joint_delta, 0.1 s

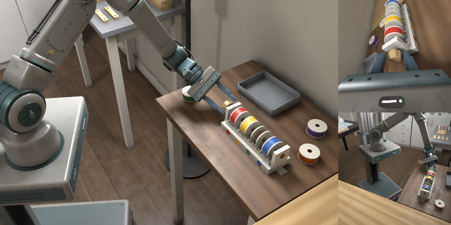R joints -50 51 -22 105 -82 47 13, 627 141 838, 68 -60 -42, -70 -37 -61, 43. Torso joints 460. Camera 438 -685 1591, 0 73 -68, 100 -5 -4

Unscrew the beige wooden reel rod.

R447539447543366514835500
